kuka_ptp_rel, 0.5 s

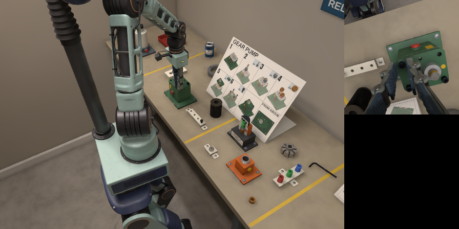R joints -71 20 -27 117 12 46 31, 307 310 986, 0 0 -100, -12 99 0, 20. Torso joints 383. Base. Camera -48 -648 1805, 22 67 -71, 93 -37 -6

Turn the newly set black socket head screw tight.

PTP_REL {A1 0.17, A2 0.41, A3 0.26, A4 0.34, A5 0.32, A6 -0.78, A7 -0.25}
GRIP(0.0)
